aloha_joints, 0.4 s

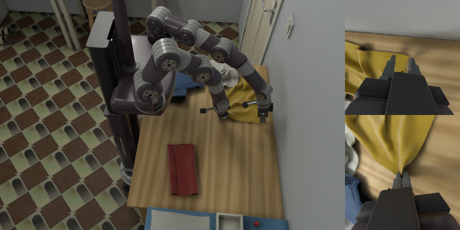R joints -17 29 86 48 77 20 -82, 391 -11 838, 10 38 -92, 42 -85 -31, 6. L joints -23 92 -3 42 -11 40 25, 610 -20 845, 21 4 -98, -10 -99 -7, 38. Torso joints 827. Base. Camera 239 -931 2140, -6 56 -83, 100 10 -1
[-0.410, 1.602, -0.054, 0.729, -0.193, 0.695, 0.439, 0.40, -0.293, 0.498, 1.503, 0.835, 1.349, 0.352, -1.424, 0.07, 0.827, 0.000, 0.000, 0.000]

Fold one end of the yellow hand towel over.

[-0.409, 1.629, -0.052, 0.710, -0.194, 0.681, 0.441, 0.40, -0.293, 0.498, 1.503, 0.835, 1.349, 0.353, -1.424, 0.08, 0.827, 0.000, 0.000, 0.000]
